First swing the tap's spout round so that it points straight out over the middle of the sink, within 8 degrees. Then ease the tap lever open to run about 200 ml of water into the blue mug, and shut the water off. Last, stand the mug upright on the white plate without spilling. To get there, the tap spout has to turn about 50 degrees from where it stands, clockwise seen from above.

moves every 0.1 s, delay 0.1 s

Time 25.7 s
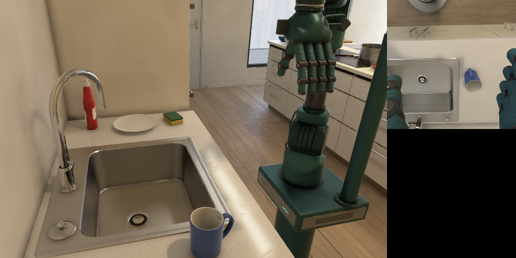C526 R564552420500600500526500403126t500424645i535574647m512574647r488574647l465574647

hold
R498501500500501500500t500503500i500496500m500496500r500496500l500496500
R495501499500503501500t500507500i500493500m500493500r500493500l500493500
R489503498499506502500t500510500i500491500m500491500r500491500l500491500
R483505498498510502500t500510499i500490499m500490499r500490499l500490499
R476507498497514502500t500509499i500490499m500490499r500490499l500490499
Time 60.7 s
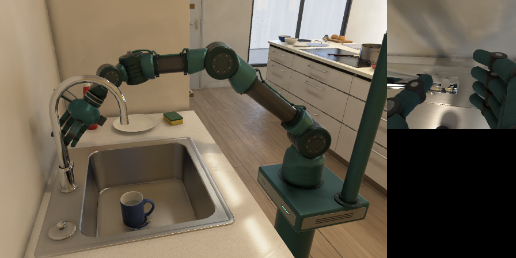C526 R401615454443576467465514593054t500464644i535536646m512534646r488538647l465535646

Rt500487500i500512500m500512500r500512500l500512500
Rt500486500i500512500m500512500r500512500l500512500
Rt500486500i500512500m500512500r500512500l500511500
Rt500483499i500511500m500512500r500511500l500511500
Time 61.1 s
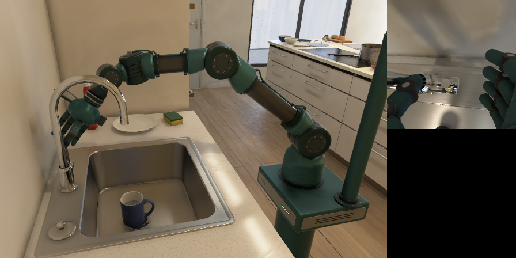C526 R401615454443576467466514593081t500452645i535550647m512549647r488553647l465550647

Rt500481499i500509500m500510500r500509500l500510500
Rt500479497
Rt500476496r500501500
Rt500475494
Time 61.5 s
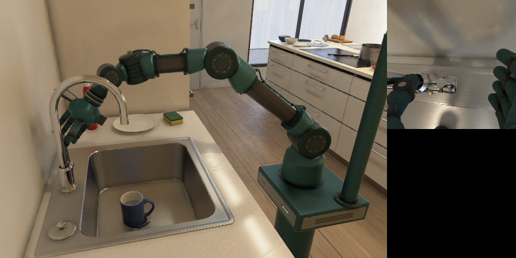C526 R401615456443576468466514593098t500447646i535562647m512562647r488565647l465562647

Rr500498500
Rt500475493
Rt500475493
R501500493t500474492
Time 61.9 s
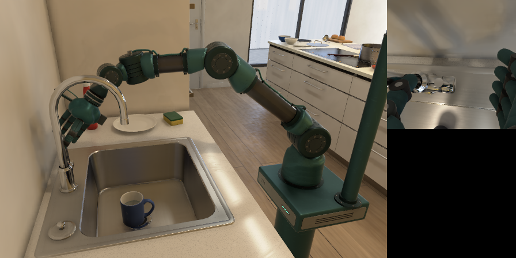C526 R401615456443576468466514593100t500445646i535562647m512563647r488563647l465563647

R502500494t500473492
R502499494t500473492
R503499494t500473491
R503498495t500473491
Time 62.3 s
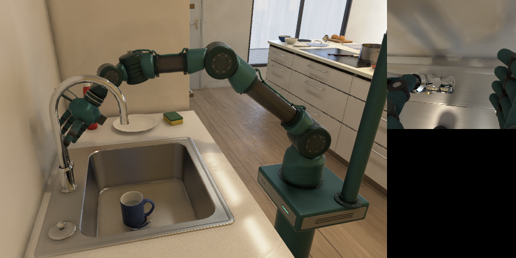C526 R400615457443576468467514593102t500443645i535562647m512563647r488563647l465563647

R504498495
R505497496t500473491
R510497498t500474491
R519495502
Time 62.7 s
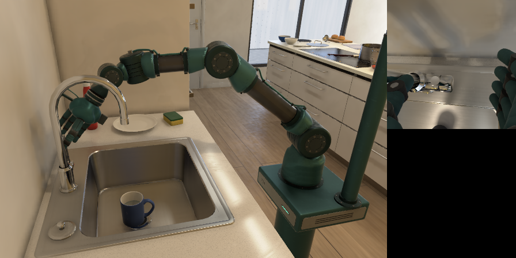C526 R401615457443576468467514593105t500440645i535562647m512563647r488563647l465563647

R527494507
R532494512t500483494
R536499520t500506503
R540505521501500501500t500514506
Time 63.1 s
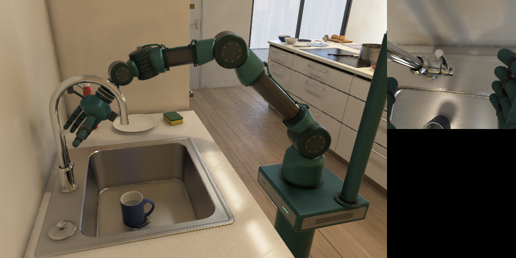C526 R410613461443575467466514593125t500420638i535562647m512563647r488563647l465563647

R542514523t500514506
R542524523502501502500
R542531522502501502500t500506502
R541533520503502502500
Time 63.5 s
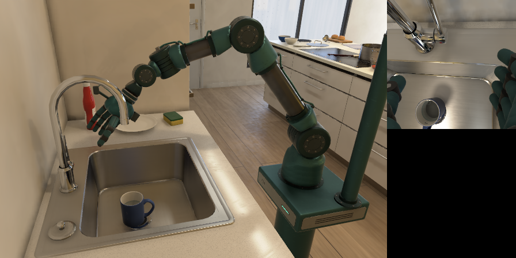C526 R427618470441574469466512593113t500431644i535562647m512563647r488563647l465563647

R542536516503502502500
R542537506503502502500
R539537495503502502500
R536537483503502502500
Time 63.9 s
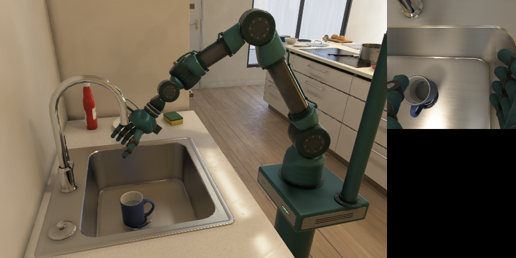C526 R444632476437573473468507594110t500434644i535562647m512563647r488563647l465563647

R532534474502502502500
R528531466502503502500
R523528464502503502500
R521526463502502502500
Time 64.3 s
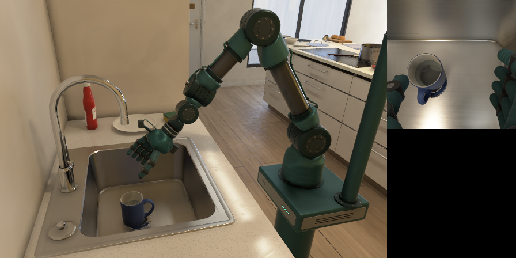C526 R457646467434572477471503596110t500434644i535562647m512563647r488563647l465563647

R517521471501502502500
R512515479501501501500
R507509488
hold
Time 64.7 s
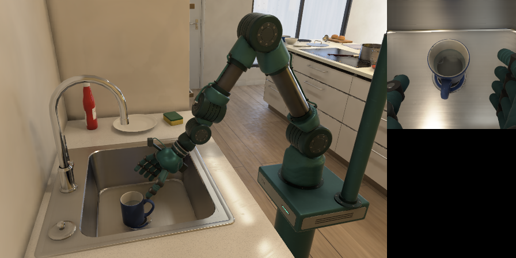C526 R465655455432570480473501596110t500434644i535562647m512563647r488563647l465563647

hold
hold
R497503500t500503500i500497500m500497500r500498500l500497500
R494508499t500504500i500496500m500495500r500496500l500495500
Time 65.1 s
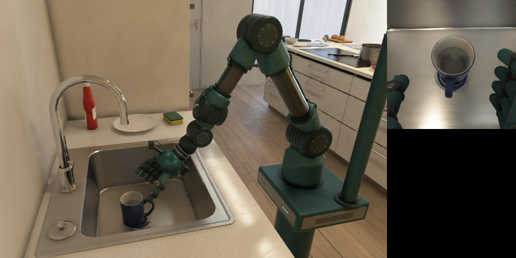C526 R465656454432570480473501596110t500434644i535562647m512563647r488563647l465563647

R489516498t500504500i500496500
R485522497t500501500i500499500m500501500r500501500l500499500
R483526496t500505501i500498500m500499500r500499500l500498500
R482526496t500499500i500499500r500500499l500499500
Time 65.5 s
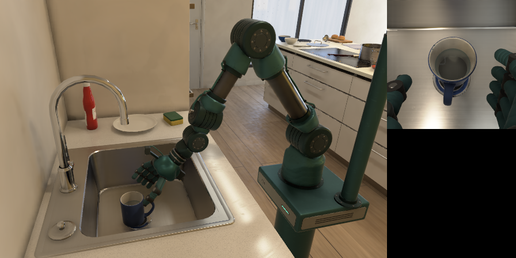C526 R461662453432571481473501596103t500438645i535559647m512559647r488560647l465559647

R482526497t500500499m500499500r500501500
R483524497t500506500i500497500m500497500r500499500l500497500
R487519497t500501500i500499500m500499500l500501500
R492512498t500503500i500499500m500499500l500499500
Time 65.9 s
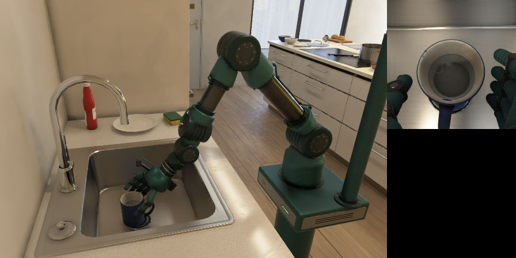C526 R454672451432571480473501596102t500439645i535557647m512558647r488561647l465557647

R496506499t500499500i500501500m500501500l500501500
Rr500499500
hold
Ri500501500
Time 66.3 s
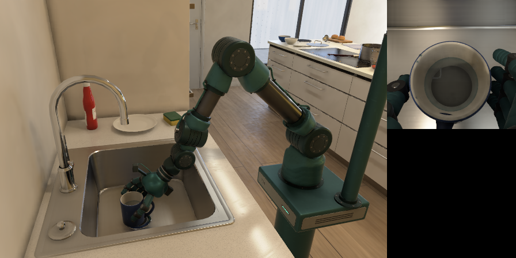C526 R452676451432570480473501596099t500440645i535557647m512558647r488559647l465557647

hold
Rt500515501i500484501m500485501r500485501l500484501
Rt500524502i500484501m500484501r500484501
Rt500524502i500484501m500484501r500484501l500484501
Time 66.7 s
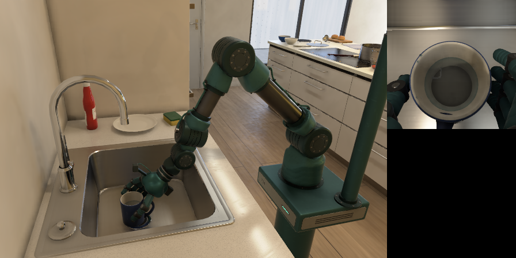C526 R452676451432570480473501596095t500442645i535554647m512555647r488555647l465554647

Rt500524500i500485500m500485500r500485500l500485500
Rt500524498i500486499m500485499r500485499l500486499
Rt500525498i500487499m500485499r500485499l500485498
Rt500527497i500486498l500485498
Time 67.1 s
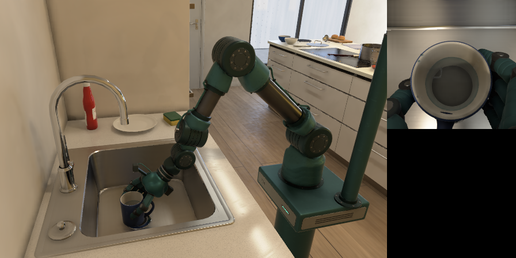C526 R452676451432570480473501596070t500455647i535536648m512543648r488544648l465539648

Ri500485498
hold
hold
R500497500
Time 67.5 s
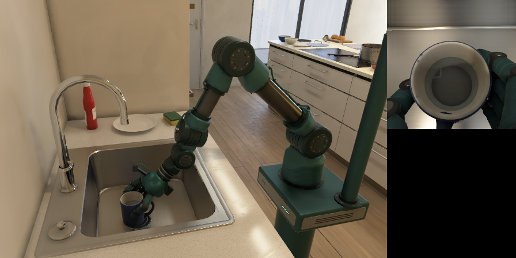C526 R452676451432570480473501596070t500454647i535534648m512542648r488543648l465538648

R500492501
R499482501
R499473502
R500465503500501501500
